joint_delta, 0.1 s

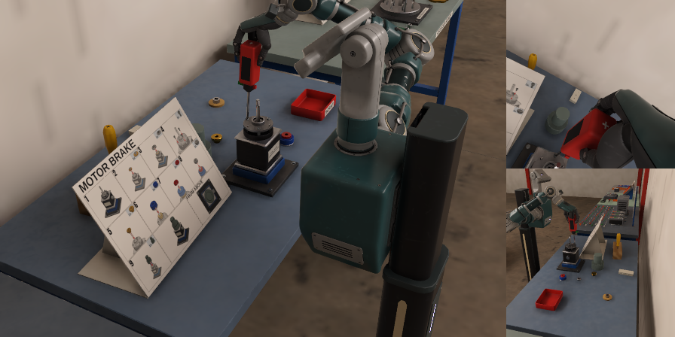R joints 135 84 -98 116 90 -82 39, 455 -319 1106, 12 11 -99, 99 -6 11, 35, tips 9 21 123, 20 70 125, 3 71 125, -11 43 56, -22 42 51. Torso joints 579. Base. Camera -279 973 1803, 40 -71 -57, -88 -48 -2

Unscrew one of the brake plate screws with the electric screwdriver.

R495504494503495502498485t509557469i500467487m502470486r500500500l501500500 B500500500
